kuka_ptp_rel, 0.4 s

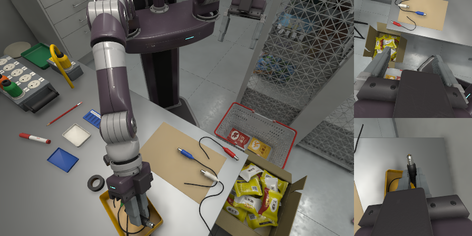R joints 10 65 0 52 5 20 -55, 763 -311 178, 68 -9 -73, 45 -73 52, 17. L joints 6 -6 8 129 51 36 -98, 404 125 318, 42 -41 -81, -78 -62 -9, 94. Torso joints 763. Camera 861 -242 693, -53 19 -83, 34 94 -1

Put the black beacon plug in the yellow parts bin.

R: PTP_REL {A1 0.01, A2 5.70, A3 3.01, A4 -5.99, A5 -19.31, A6 -5.42, A7 43.49}
R: GRIP(0.1)
L: PTP_REL {A1 0.02, A2 -0.06, A3 0.01, A4 0.05, A5 0.02, A6 0.00, A7 -0.04}
